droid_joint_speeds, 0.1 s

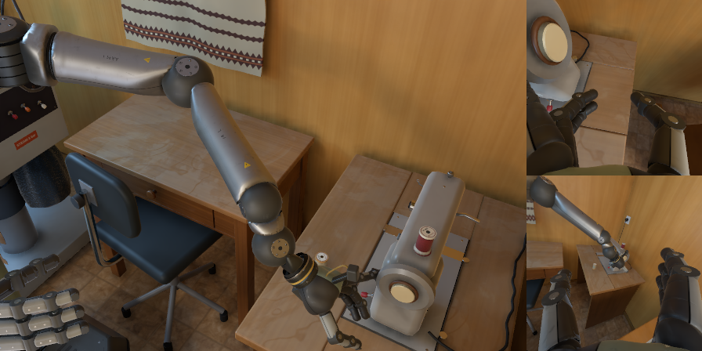R joints 16 36 -1 134 -55 -3 138, 497 -58 428, 46 88 -8, 85 -41 34, 126, tips 0 -75 145, 23 74 147, 0 74 147, -23 74 147. L joints 83 30 -110 65 -29 -28 -145, 826 265 146, 74 10 -67, 13 -99 -1, 48, tips 0 34 145, 23 -108 123, 0 -32 146, -23 -33 147. Torso joints 698. Camera 902 -250 932, -37 66 -65, 87 49 1

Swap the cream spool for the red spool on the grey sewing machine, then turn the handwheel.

[-0.01, 0.00, 0.01, 0.01, 0.00, 0.00, 0.00, 0.00, 0.000, 0.000, 0.000, 0.000, 0.000, 0.000, 0.000, 0.000, 0.000, 0.000, 0.000, 0.000, -0.13, -0.15, -0.04, -0.31, 0.14, 0.11, -0.06, 0.61, 0.000, 0.000, 0.000, 0.000, 0.011, 0.011, 0.000, 0.000, 0.000, 0.000, 0.000, 0.000, 0.001]
